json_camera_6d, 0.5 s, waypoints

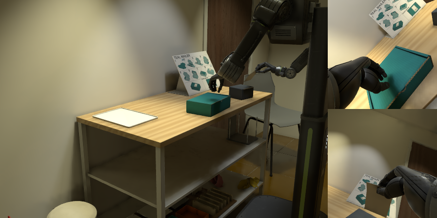R 589 -241 2106, -85 38 35, -34 -92 17, 0, tips 13 35 104, 17 44 105, 4 45 105, -10 48 101, -23 47 92. L 298 -106 1866, -3 95 32, 68 26 -69, 12, tips 13 -27 105, 18 -51 105, 4 -52 105, -10 -52 102, -23 -54 92. Base. Camera 1339, -1 -96 -27
{"right": {"position": [0.589, -0.241, 2.106], "rotation": [-0.393, -0.024, -0.919, -0.344, -0.923, 0.171], "gripper": 0.000, "thumb": [0.013, 0.035, 0.104], "index": [0.017, 0.044, 0.105], "middle": [0.004, 0.045, 0.105], "ring": [-0.010, 0.048, 0.101], "little": [-0.023, 0.047, 0.092]}, "left": {"position": [0.298, -0.106, 1.866], "rotation": [0.737, -0.194, 0.648, 0.675, 0.257, -0.691], "gripper": 0.012, "thumb": [0.013, -0.027, 0.105], "index": [0.018, -0.051, 0.105], "middle": [0.004, -0.052, 0.105], "ring": [-0.010, -0.052, 0.102], "little": [-0.023, -0.054, 0.092]}, "base": [0.000, 0.000, 0.000]}

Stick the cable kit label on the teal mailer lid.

{"right": {"position": [0.560, -0.233, 2.083], "rotation": [-0.366, 0.002, -0.931, -0.346, -0.929, 0.134], "gripper": 0.000, "thumb": [0.014, 0.040, 0.102], "index": [0.017, 0.039, 0.103], "middle": [0.004, 0.043, 0.104], "ring": [-0.010, 0.048, 0.101], "little": [-0.023, 0.047, 0.092]}, "left": {"position": [0.298, -0.106, 1.866], "rotation": [0.737, -0.195, 0.647, 0.675, 0.257, -0.691], "gripper": 0.011, "thumb": [0.012, -0.027, 0.104], "index": [0.018, -0.051, 0.105], "middle": [0.004, -0.051, 0.105], "ring": [-0.010, -0.052, 0.102], "little": [-0.023, -0.054, 0.092]}, "base": [0.000, 0.000, 0.000]}
